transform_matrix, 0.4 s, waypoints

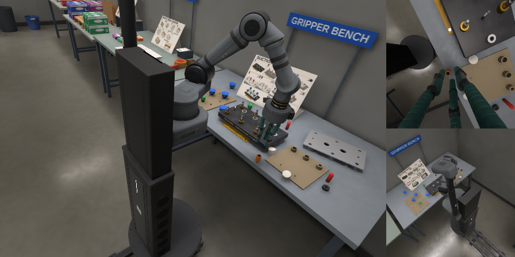R 372 -219 121, 5 9 -99, 95 29 8, 30. Base. Camera -408 -629 748, 53 61 -59, 79 -60 8
matrix: -0.292 0.955 0.054 0.372 0.954 0.286 0.092 -0.219 0.072 0.079 -0.994 0.121; gripper: 0.030
base: 0.000 0.000 0.000

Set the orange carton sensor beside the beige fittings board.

matrix: -0.453 0.892 0.005 0.359 0.892 0.453 0.007 -0.229 0.004 0.008 -1.000 0.127
